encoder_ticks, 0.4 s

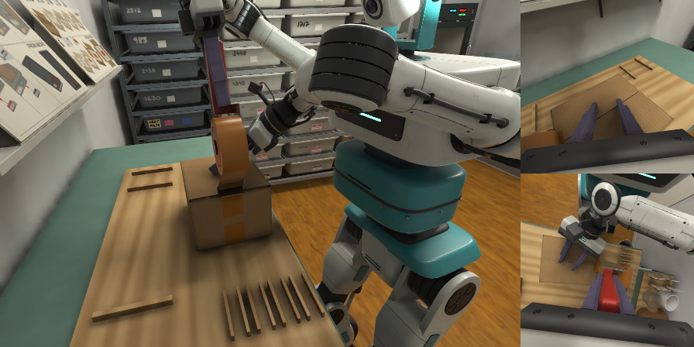R joints 128 28 -93 81 -48 99 65, 422 -81 357, -6 24 -97, 8 97 23, 22. L joints 111 -7 -102 110 -129 70 100, 415 -193 172, 65 -42 -63, -54 -84 0, 44. Torso joints 353. Base. Camera 572 482 488, -33 -83 -45, -92 38 -3
3499,2372,993,2975,1502,3175,2783,22,3313,1966,888,3301,583,2839,3186,44,353,0,0,2048

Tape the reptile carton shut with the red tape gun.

3500,2390,987,2980,1495,3200,2773,0,3308,1965,884,3297,590,2834,3181,44,352,0,0,2048
